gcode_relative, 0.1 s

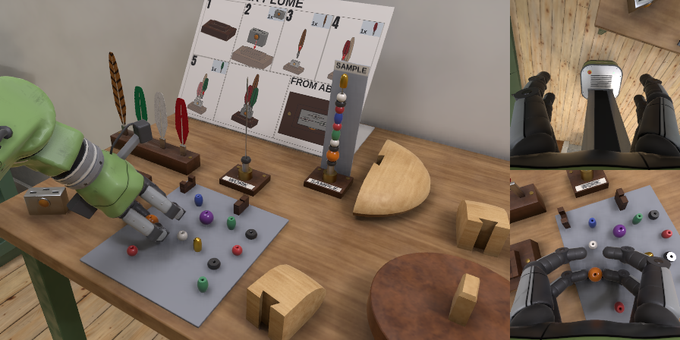R 549 -197 19, 53 -34 -78, -54 -84 0, 20, tips 18 -18 130, 18 18 131, -18 19 131, -18 -19 131. L 381 76 127, 0 0 -100, 0 -100 0, 126, tips 18 74 147, 18 -74 147, -18 -74 147, -18 74 147. Base. Camera 121 -459 405, 82 23 -53, 29 -96 3

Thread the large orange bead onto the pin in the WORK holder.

T1 G91 G1 X0.0 Y0.0 Z0.0 A0.0 B0.0 C0.0 S14.0
T1 M100 (index) 0.0 -1.7 0.0
